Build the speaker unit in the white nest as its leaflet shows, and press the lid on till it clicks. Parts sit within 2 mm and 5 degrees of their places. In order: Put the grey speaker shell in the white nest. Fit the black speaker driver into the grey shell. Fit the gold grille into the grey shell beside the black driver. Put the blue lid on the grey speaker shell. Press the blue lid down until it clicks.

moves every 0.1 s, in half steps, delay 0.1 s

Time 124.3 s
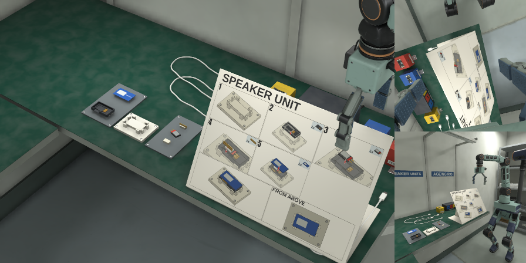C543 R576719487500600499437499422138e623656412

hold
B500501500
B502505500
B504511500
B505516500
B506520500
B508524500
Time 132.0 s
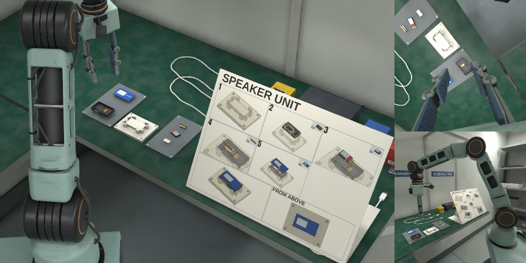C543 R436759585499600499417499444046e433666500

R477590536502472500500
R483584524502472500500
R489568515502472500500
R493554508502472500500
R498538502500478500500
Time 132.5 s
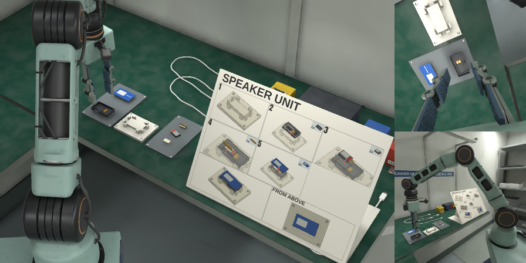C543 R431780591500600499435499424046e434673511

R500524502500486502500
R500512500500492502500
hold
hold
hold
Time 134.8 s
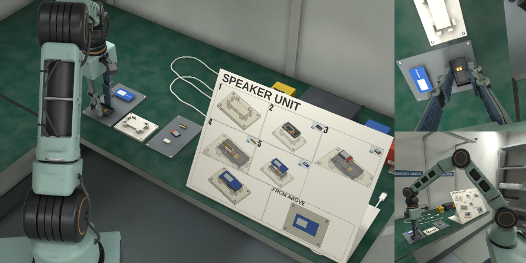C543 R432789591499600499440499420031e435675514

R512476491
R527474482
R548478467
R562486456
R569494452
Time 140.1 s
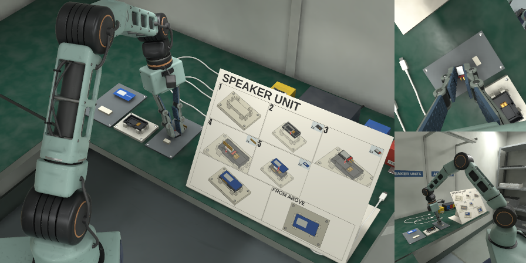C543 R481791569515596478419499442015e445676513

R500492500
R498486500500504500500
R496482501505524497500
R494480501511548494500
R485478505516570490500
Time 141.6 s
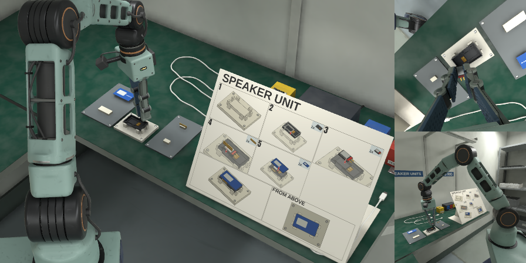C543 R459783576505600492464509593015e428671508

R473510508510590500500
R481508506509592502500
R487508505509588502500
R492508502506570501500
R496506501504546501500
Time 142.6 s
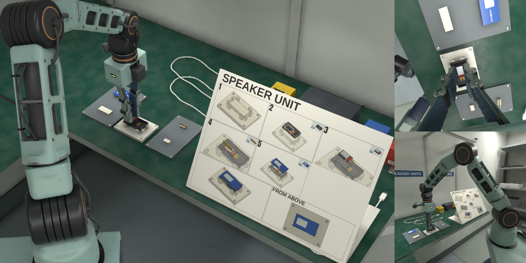C543 R453785578500600500560500580015e422671508

R500508502
hold
R498502500
hold
hold
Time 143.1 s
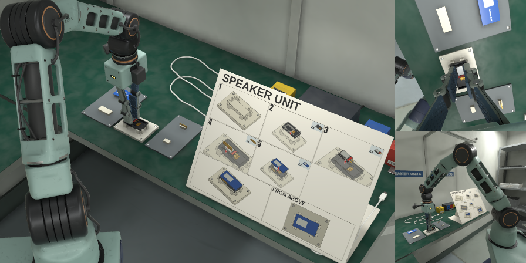C543 R453787578500600500561500579015e422671509

hold
R500502500500500500510
R500500500500500500504
hold
hold
R500498498
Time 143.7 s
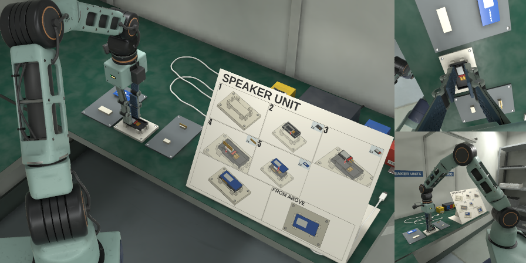C543 R453787578500600500561500579019e422671508

R500490498
R510482498
R530474497
R556478496500500500497
R583484494
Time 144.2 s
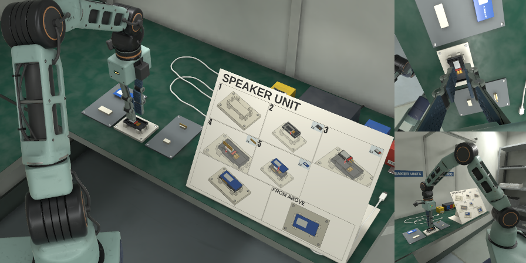C543 R459782578500600500561500579019e424670507

R598494491500498500500
R600504490
R586514491
R568520493500498498500
R546522496
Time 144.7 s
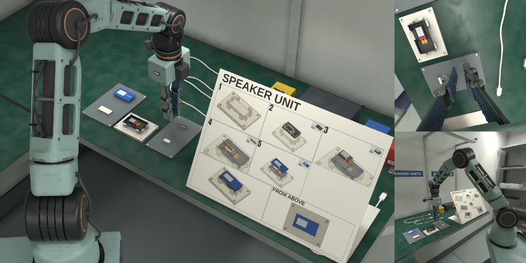C543 R483784575499600500560501580016e435674512

R524520499
R510514498
R502506500
hold
hold
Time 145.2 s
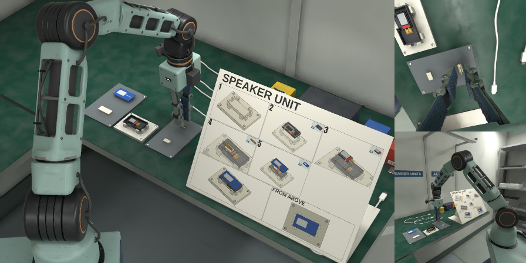C543 R487787575500600500559500580016e437676514

R500508498
R500514498
R500516498500502500500
R500512500
R500508500
R500504500
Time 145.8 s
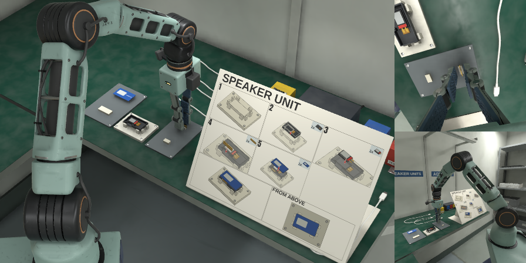C543 R487790575500600500560500580016e437676515

hold
hold
R500500502500500500484
hold
R500500500
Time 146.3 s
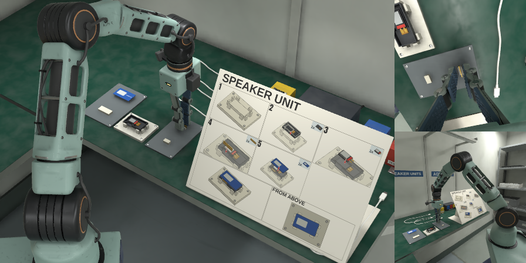C543 R487791575500600500560500580006e437677515

hold
hold
hold
hold
hold
R500492500
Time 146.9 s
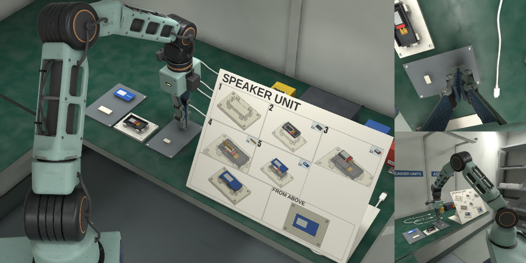C543 R487791575500600500560500580000e437677515

R498484498
R490474500
R476470501
R451470501
R428476499
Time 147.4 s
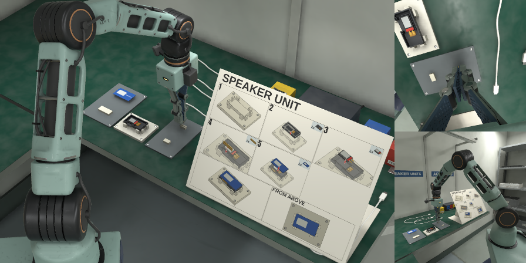C543 R481784575500600500560500580000e433673511

R414486500498498500500
R410494499498498502500
R418500500
R428506499
R441512501
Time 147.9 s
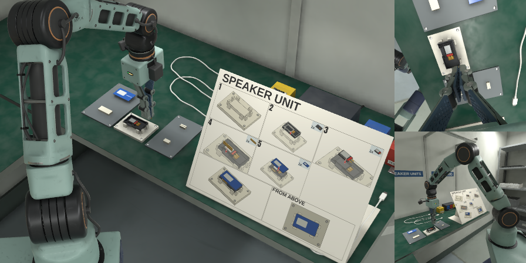C543 R460782575500600500559500580000e424669505

R455514502
R474514502
R488512501
R496508499
hold
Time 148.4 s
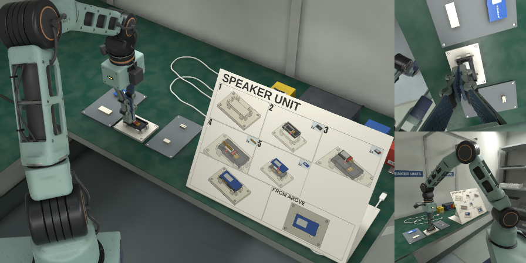C543 R451785575499600499559501580000e422669505

hold
hold
R498504502
R497506503502498498500
R498508500
R500506500500500500500
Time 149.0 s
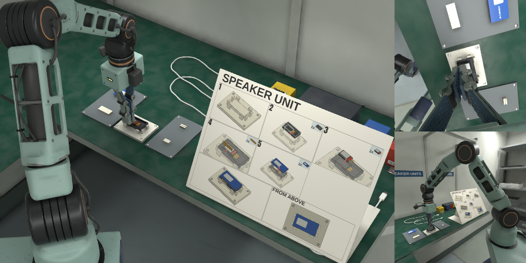C543 R451786575500600500559500581000e421669505

R502506500
R500506500
hold
hold
R500504500500500500510
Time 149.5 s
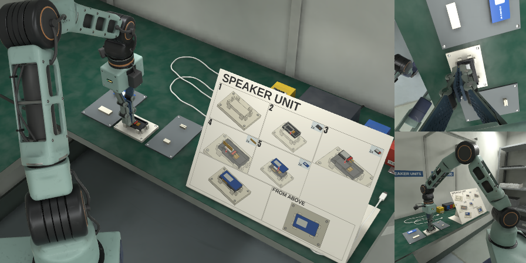C543 R451787575500600500559500581000e421669506

hold
R500498500500500500503
R500490500
R498480511
R496474528
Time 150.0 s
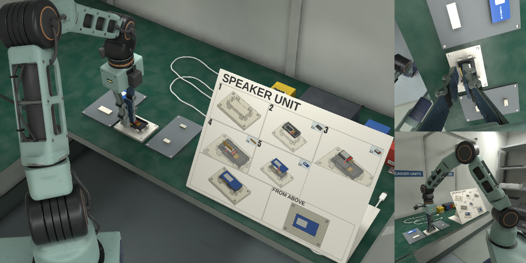C543 R451786575500600500559500581006e421669505

R492476555500500500540
R485484583500500500540
R482494596500502498540
R483504598500500498540
R484512587502500500540
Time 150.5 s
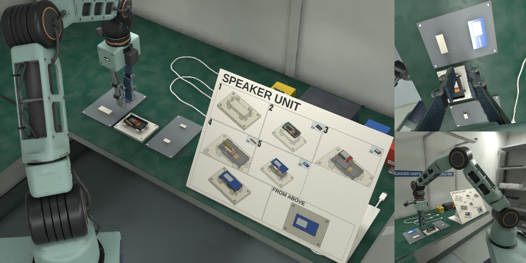C543 R447782595500600499559500581035e420680519

R489518570502500502534
R492520547
R497520525
R498514511
R498506502
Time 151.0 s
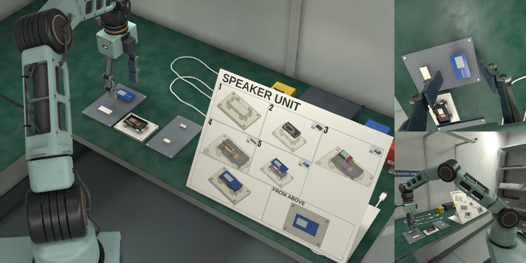C543 R445787609500600499559501581076e421690528

hold
hold
hold
R501492494502500500460
R502486483502500502460
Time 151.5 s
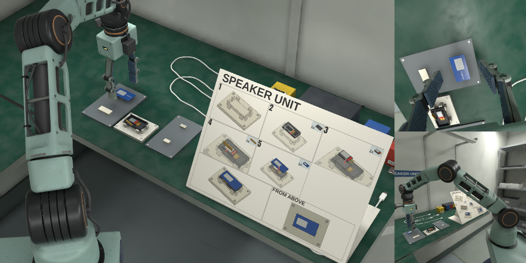C543 R444787609500600500559500581076e420688527

R506482462503500503460
R510486443503500505460
R512488424503500505460
R514494413501500506472
R514498415501500506500
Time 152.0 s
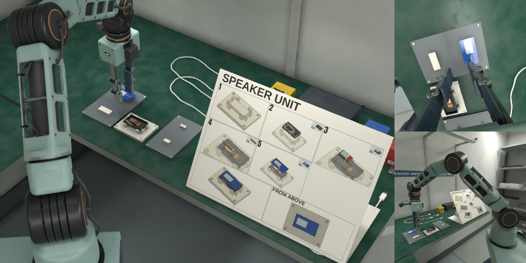C543 R447783594496600504559499581020e422675514

R512500424503500505500
R509502439
R508506453501500504500
R506508470
R504506483500500502500
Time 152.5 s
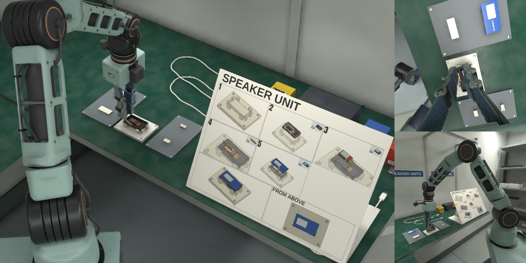C543 R450784576491599507559500581013e425667502

hold
R500500498
hold
hold
R500506502500502500500
R502510502498504500500
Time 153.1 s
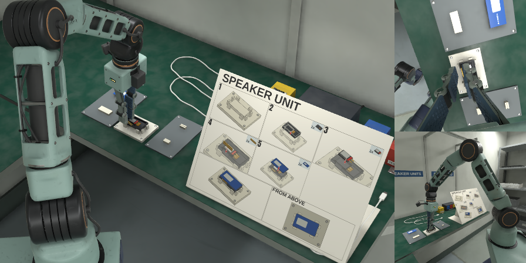C543 R450784575491599507559500581013e425667502

R502512502
R500510502
hold
R500504500
R500502498500500500487
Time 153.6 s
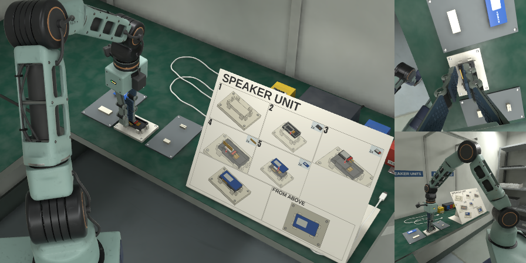C543 R450787576491599506561500580013e425668504

hold
hold
hold
R500500500
hold
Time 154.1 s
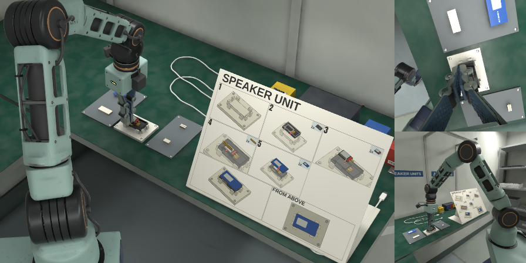C543 R450787575491599506561500580000e425668504

hold
R500500500497500497500
R498502502494500491500
R498502502491500488500
R498502502491500488500
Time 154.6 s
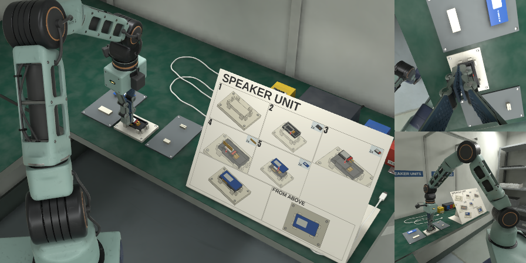C543 R450787576495600503560500580000e423669505

hold
hold
R500500500500500500500
hold
hold
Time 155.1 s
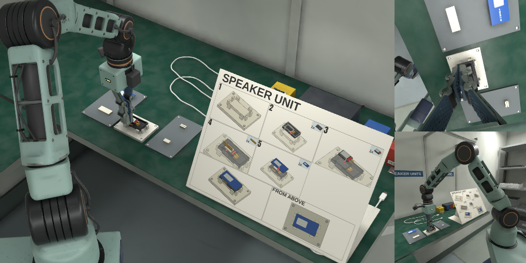C543 R450787576500600500560500580000e421670506

R500500500500500500510
hold
R500498500500500500513
R502496500
R502494502
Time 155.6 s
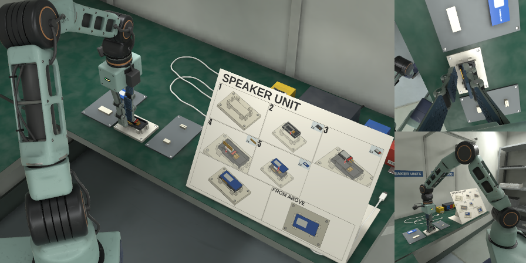C543 R450787576500600500560500580019e421670506

hold
hold
hold
R507502494494500493494
R512502491491500488500
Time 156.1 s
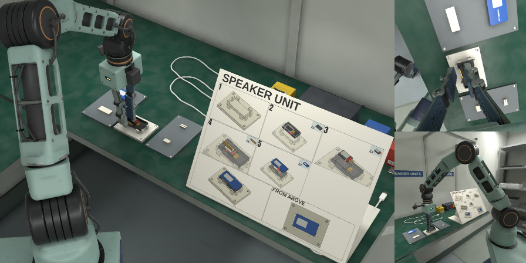C543 R451786575502600498561500580017e420670506

R507504494
R503506497
hold
hold
R500500500500500500487
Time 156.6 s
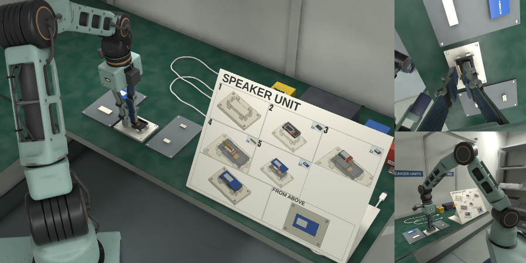C543 R452787575505600496560500580013e419671507

hold
hold
hold
hold
hold
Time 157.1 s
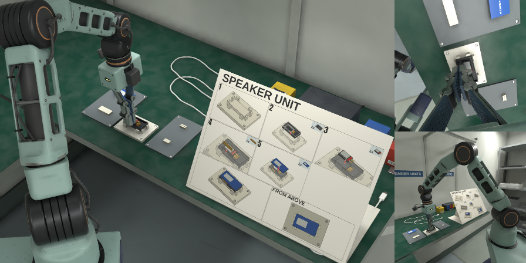C543 R452787575505600496560500580000e419671507

R500500500498500498500
R498500500494500493500
R498500502491500486500
R497500503488500484500
R497502503488500484500
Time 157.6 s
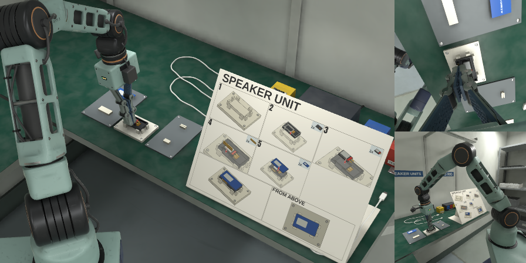C543 R451787575514599490560500580000e415673510

R498500502492500490500
hold
hold
hold
R500500500500500500510
